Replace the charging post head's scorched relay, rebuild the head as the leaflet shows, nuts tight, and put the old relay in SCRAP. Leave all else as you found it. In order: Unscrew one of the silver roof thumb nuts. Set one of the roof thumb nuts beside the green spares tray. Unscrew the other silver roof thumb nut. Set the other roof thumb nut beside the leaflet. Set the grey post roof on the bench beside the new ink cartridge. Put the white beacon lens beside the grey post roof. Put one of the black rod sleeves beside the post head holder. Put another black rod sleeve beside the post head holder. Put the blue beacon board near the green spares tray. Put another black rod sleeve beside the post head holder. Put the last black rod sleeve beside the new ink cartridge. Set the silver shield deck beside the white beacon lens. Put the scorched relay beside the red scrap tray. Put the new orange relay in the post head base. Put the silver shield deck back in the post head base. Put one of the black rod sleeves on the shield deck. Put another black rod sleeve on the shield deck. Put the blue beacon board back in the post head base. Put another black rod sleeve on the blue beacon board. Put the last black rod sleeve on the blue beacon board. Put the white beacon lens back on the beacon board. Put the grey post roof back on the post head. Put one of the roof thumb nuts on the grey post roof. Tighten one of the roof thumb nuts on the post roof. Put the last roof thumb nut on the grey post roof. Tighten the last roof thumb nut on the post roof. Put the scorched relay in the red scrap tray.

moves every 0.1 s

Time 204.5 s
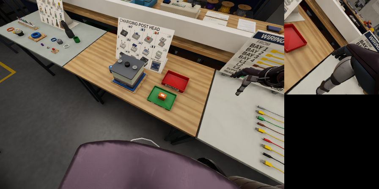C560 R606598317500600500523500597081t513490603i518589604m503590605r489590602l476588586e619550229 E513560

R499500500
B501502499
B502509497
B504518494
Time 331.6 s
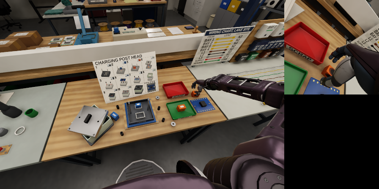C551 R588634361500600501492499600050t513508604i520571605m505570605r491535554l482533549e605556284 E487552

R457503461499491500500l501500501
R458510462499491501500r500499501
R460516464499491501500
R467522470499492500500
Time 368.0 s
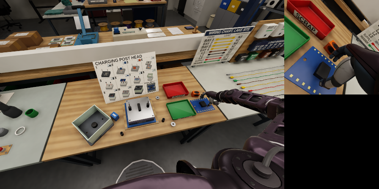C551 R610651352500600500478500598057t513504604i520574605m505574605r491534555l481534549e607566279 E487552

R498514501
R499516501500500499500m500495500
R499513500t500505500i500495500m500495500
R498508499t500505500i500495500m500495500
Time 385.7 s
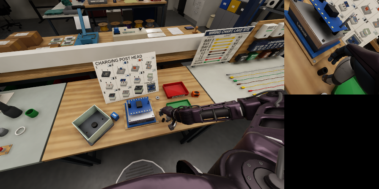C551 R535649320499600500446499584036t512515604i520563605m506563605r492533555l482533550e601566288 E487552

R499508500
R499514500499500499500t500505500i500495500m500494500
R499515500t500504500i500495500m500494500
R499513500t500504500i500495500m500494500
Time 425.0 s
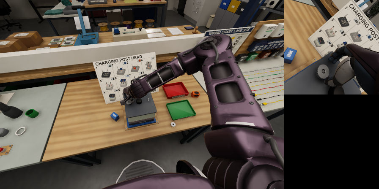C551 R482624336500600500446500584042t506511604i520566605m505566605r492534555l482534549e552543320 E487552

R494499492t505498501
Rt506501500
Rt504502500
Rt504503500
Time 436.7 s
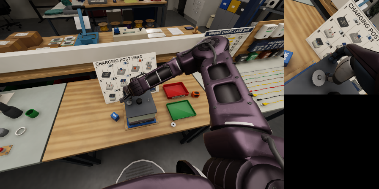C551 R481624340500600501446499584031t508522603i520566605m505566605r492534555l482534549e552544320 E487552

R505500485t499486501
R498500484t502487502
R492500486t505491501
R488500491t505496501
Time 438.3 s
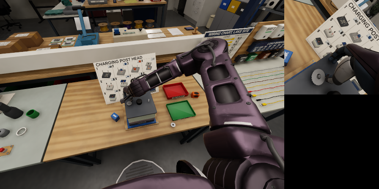C551 R482626340500600500446499584035t508518604i520566605m505566605r492534555l482534549e552546320 E487552

R503500485t498492501
R497500485t501493501
R493500487t504495501
R494500492t505497501
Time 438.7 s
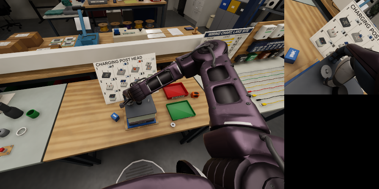C551 R481626335500600500446500584044t507509605i520566605m505566605r492534555l482534549e552547320 E487552

Rt506500500
Rt506502500
Rt505503500
Rt503504500
Rt502505500
Re502503500
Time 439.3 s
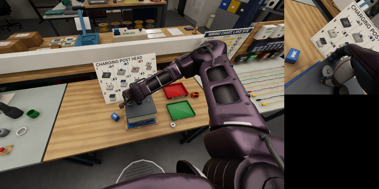C551 R481626334500600500446500584044t513509605i520566605m505566605r492534555l482534549e552547320 E487552

Rt501506499e508515499
Re514527498
Rt501507499e515534496
R498499500e515534495
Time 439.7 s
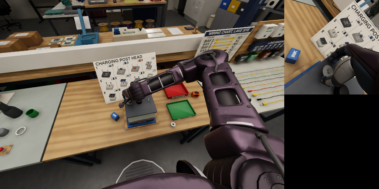C551 R481625334500600500446500584043t513510604i520566605m505566605r492534555l482534549e557556319 E487552

Rt501507500e511533494
R497500500e506527495
R492499499t500508500
R487500499
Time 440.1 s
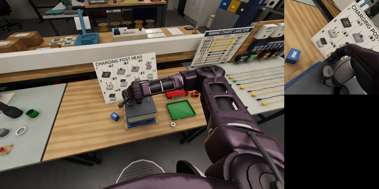C551 R480625334500600500446500584043t513510604i520566605m505566605r492534555l482534549e559566318 E487552

R484500503t502510499
R486499508
R491499512t500511499
R497500514t498508499e496493502
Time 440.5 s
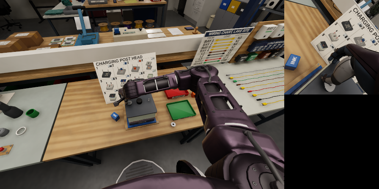C551 R475625337500600500446500584036t516517604i520566605m505566605r492534555l482534549e555567319 E487552

R503500513t497503500e501493501
R505497510t497499500e503495500
R501491507t498495501e502495500
R499488502t499493501
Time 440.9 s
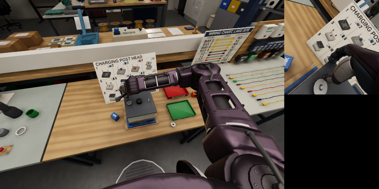C551 R476624342500600500446500584035t513519604i520566605m505566605r492534555l482534549e555564319 E487552

R504491490
R511497479
R515499474
R513502476
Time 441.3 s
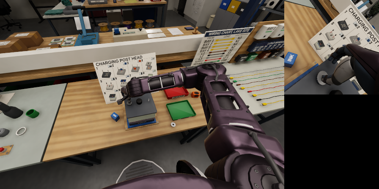C551 R479622336499600500446499584040t512514605i520566605m505566605r492534555l482534549e560564318 E487552

R506509486
R500514495500493499500
R499510499499473499500
R501503499499457499500
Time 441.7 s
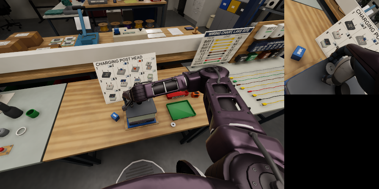C551 R482626331501600500432501573040t512513605i520566605m505566605r492534555l482534549e564565316 E487552

R502499499500456500500
R500499499500460501500
R499499500500463501500
R499499502500466500500
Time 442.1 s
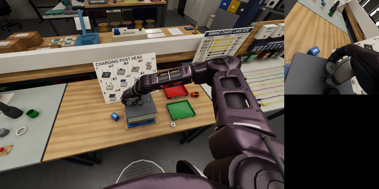C551 R482626331501600500402501521040t512513605i520566605m505566605r492534555l482534549e565556317 E487552

R499499502500468500500e496509501
R499498500500468501500e498528499
R500499498500478501500
R500499499500491500500
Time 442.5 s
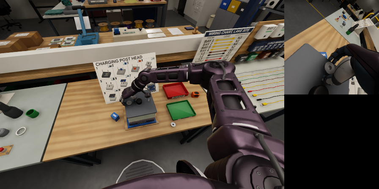C551 R482625332500600500402500480040t512513605i520566605m505566605r492534555l482534549e564562317 E487552

hold
hold
R499500499t500505500i500496500m500497500l501499501
Rt500506500i500495500m500495500
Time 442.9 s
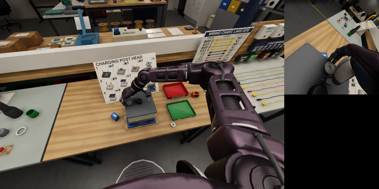C551 R482625332500600500402500478039t512514605i520565605m505565605r492534556l482533550e563562317 E487552

Ri500495500m500495500
Rt500506500i500495500m500495500
Rt500505500i500495500m500495500
Rt500505500i500495500m500495500
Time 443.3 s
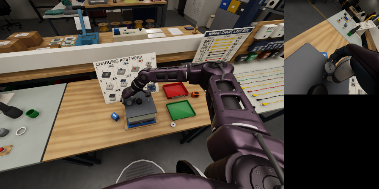C551 R482625332500600500402500478027t512520605i520559605m505559605r492534556l482533550e563562317 E487552

Rt500500499i500497500m500499500
Rt501506498m500498499r500500499l500500499
Rt501513496i499495498m500496498r500500498l500500498
Rt502518496i499493498m500493498
R499499499500501500500t501516496m500493498r500500497l501500498
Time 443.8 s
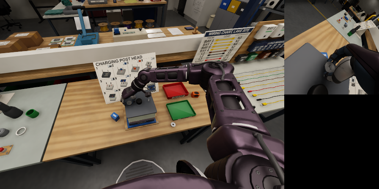C551 R482626332500600500402500478023t513522604i520558605m505558605r492534554l482533548e563562317 E487552

R499499499501511500500l501500498
R499500499501524500500i499493498r500500498
R499500498500530500500r500500498l500500498e502476501
R499500498500532500500
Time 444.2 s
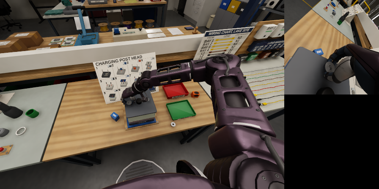C551 R482625332501600501401500513023t512522604i520557605m506559605r492533551l483533546e565556317 E487552

R499500498499533500500r500500498l500500498
R498499498499534501500
R498500499500538500500t504515496m499492497r500500498l500501498
R498500499501545500500
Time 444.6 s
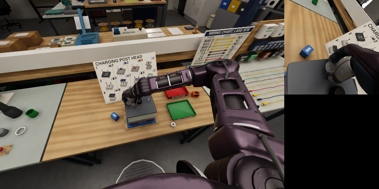C551 R482625332500600500421501561023t510523604i520557605m505559605r492533549l482533544e566560316 E487552

R498499499501552500500t506514496r500501498e480524503
R498499500500552500500e467508508
R496500499500550500500e452478514
R497500499500550500500t508515496r499501499l500501499e434449514
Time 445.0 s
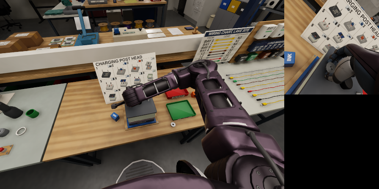C551 R481626331499600499482500598022t511523604i520555605m505560605r492534548l482534544e552563320 E487552

R499499500500552499500
R502498501501538498500t504513497m500489497e445455498
Rt500510497m500488496r500501499
R505499498500504499500t496508498m499488496
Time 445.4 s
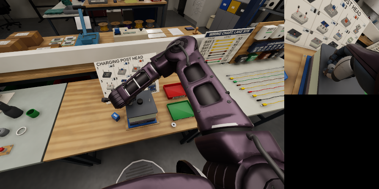C551 R482626332500600501524499597015t518528603i519552604m506559605r491535547l482535543e533545320 E487552

hold
Rt496507498i500499500m499490497r500501500e501498500
Rt498504499m500496499e498495499
R504501497t500500499i500501500m501501500r500499500
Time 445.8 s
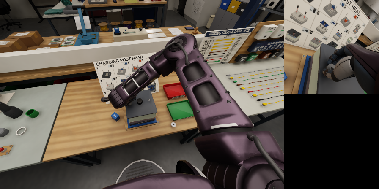C551 R481625332500600501525499597017t518527604i520552604m506559606r492536547l482535543e531543320 E487552

Rt500498500i500503500m500503500r500499500e497494499
R504499498t499496500i500505500m500505500
R502487498499500500500t496485501i500514501m499512500r500499503l500500502e499483497
R501472498t493483500i500516500m499508499l500499502e500467493
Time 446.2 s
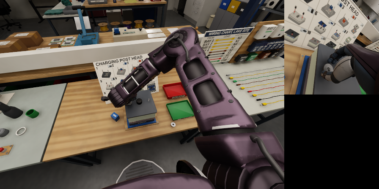C551 R482622332500600501525499597035t517518604i520562605m506567606r492534548l482535544e529539319 E487552

R506461496499495500500t493485500i500513501m499505500r500499506l500498505e511459491
R514459494499488500500t496494500i500504500l500499503e526459489
R528471491500484500500t499500500r500500503e538466489
R542488488500482499500t500502500i500498500m500499500r500500502l500500501
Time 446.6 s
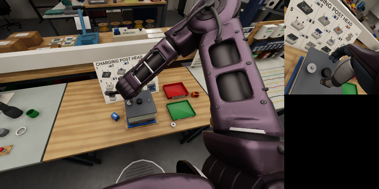C551 R491608330500600501507499600049t513509604i520570605m505570606r492534553l482533547e539522315 E487552

R547504486500481499500r500500502l500500501
R547513486499481500500e567517494
R545519486499481500500l501500501e576534490
R545522487500481500500r500500501l501500502e580546480
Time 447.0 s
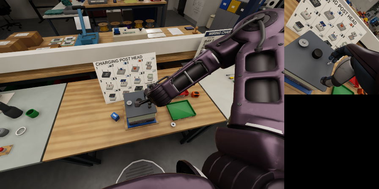C551 R509612325500600500482500598047t513509604i520569605m505569606r492534555l482533548e567528312 E487552

R543524487500482500500e578547469
R541526487500482500500e570546457
R540528487500482500500e563541447
R540530488500482500500e552535443
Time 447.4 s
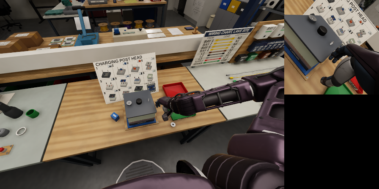C551 R527624320499600500456500590047t513509604i520569605m505569606r492534556l482533550e597548295 E487552

R538532489500482500500e538528445
R537534489501481499500e527522451
R534536491501481499500e516515465
R530538492500482500500e508509480
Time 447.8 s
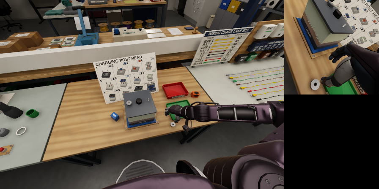C551 R544641315500600501430500572047t513509604i520569605m505569606r492534556l482533550e609558276 E487552

R522539495500485500500e501509496
R512536497500488500500e496512506
R504524498500493500500e496508508
Re498502504
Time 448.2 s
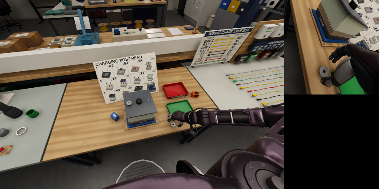C551 R550653314499600500421499561047t513509604i520569605m505569606r492534556l482533550e609562276 E487552

hold
hold
R499500500
hold
R499503500t500505500i500495500m500495500
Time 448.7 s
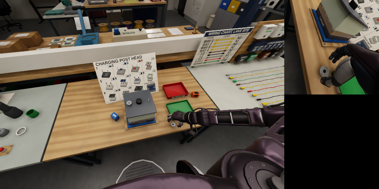C551 R550653314499600501421499561047t513509604i520569605m505569606r492534556l482533550e609562277 E487552

R500510501499500499500
R500516501t500505500i500495500m500495500
R500515501t500504500i500495500m500494500
R500512500t500504500i500495500m500495500
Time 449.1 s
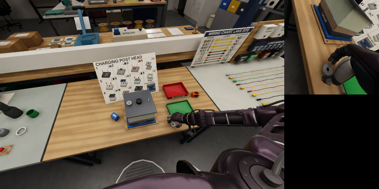C551 R550659314500600499421500561036t513515604i520564605m505563606r492534556l482533550e607565279 E487552

R500507500t500504500i500495500m500494500
R499503500t500504500i500495500m500494500
Rt500504500i500495500m500494500
Rt500504500i500495500m500497500
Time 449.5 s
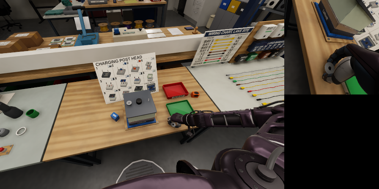C551 R550661314500600500421500561027t513518604i520557605m505557606r492534556l482533550e607567279 E487552

R499500499t500499500i500495500m500500499
Rt500501500i500499500m500498499
Rt500506499i499499499m500495498r500500499
R500496500t501511498i499498499m500494499r500500497l500500498
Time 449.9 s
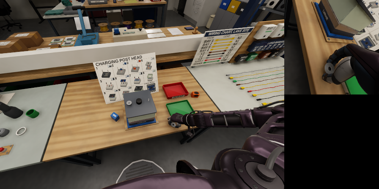C551 R550661314500600500421500561026t513518605i520555605m505556605r492534556l482533550e607567279 E487552

R499488500t501509498m500496499
R497476501t500509498i500497499m500495498
R493464504r500500498l500500498e508483489
R486456507t500509498i500496499m500494498r500500498e508487486
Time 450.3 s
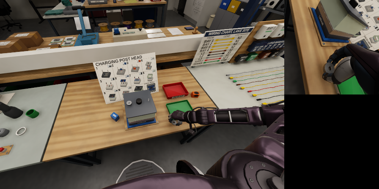C551 R549653315500600500421500561024t513519604i520555605m505556605r492534553l482533548e609561277 E487552

R477456511t500510498r500500498l501500498
R470459516t500511498i499496499r500500498l501501498
R465463520m499493498r500500498
R462466522r500500498l500500498
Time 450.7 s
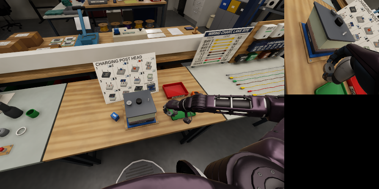C551 R539635321500600500421500561024t513519604i520555605m506556606r492534550l483534545e607558280 E487552

R461470523t500508498i500497499m500494498r500501498l500500498
R459472524
R458475525l500501499
R459482524r499501499
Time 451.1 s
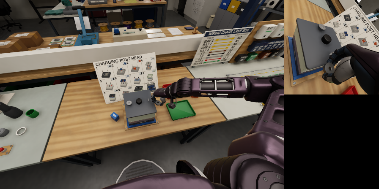C551 R523622331500600499421501561024t513519604i520555605m506556606r492534548l482534543e597555295 E487552

R465494520
R475502514t500510498m499494498
R488503506t501511498i499497500r500501499
Rt501512497i499496499m499493497
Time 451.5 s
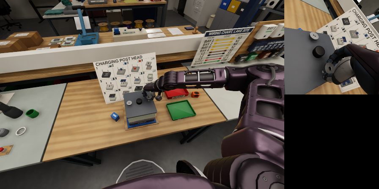C551 R510620338501600499421501561024t513519604i520555605m505556606r491535548l482535543e589555304 E487552

hold
R499499499t500511498
R498499499501500500500
R499500499502500499500e501496500
